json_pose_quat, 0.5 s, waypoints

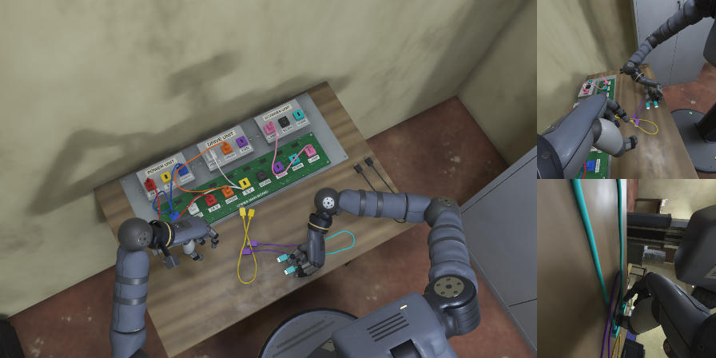R 347 -10 13, 2 81 -59, -100 1 -1, 13, tips 15 27 124, 15 67 126, 7 44 74, -10 40 66, -21 39 59. L 457 194 231, -38 -10 -92, -26 96 1, 16, tips 15 -25 124, 15 -68 125, 7 -44 74, -10 -40 66, -21 -39 59. Base. Camera 152 223 1489, 30 -19 -94, -47 -88 3
{"right": {"position": [0.347, -0.010, 0.013], "rotation": [0.326, -0.626, 0.633, 0.317], "gripper": 0.013, "thumb": [0.015, 0.027, 0.124], "index": [0.015, 0.067, 0.126], "middle": [0.007, 0.044, 0.074], "ring": [-0.010, 0.040, 0.066], "little": [-0.021, 0.039, 0.059]}, "left": {"position": [0.457, 0.194, 0.231], "rotation": [0.199, 0.131, -0.971, 0.024], "gripper": 0.016, "thumb": [0.015, -0.025, 0.124], "index": [0.015, -0.068, 0.125], "middle": [0.007, -0.044, 0.074], "ring": [-0.010, -0.040, 0.066], "little": [-0.021, -0.039, 0.059]}, "base": [0.000, 0.000, 0.000]}

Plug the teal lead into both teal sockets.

{"right": {"position": [0.348, -0.010, 0.012], "gripper": 0.002, "thumb": [0.015, 0.035, 0.124], "index": [0.016, 0.057, 0.126], "ring": [-0.010, 0.041, 0.066]}, "left": {"index": [0.015, -0.067, 0.125], "middle": [0.006, -0.043, 0.073], "ring": [-0.010, -0.041, 0.066]}}
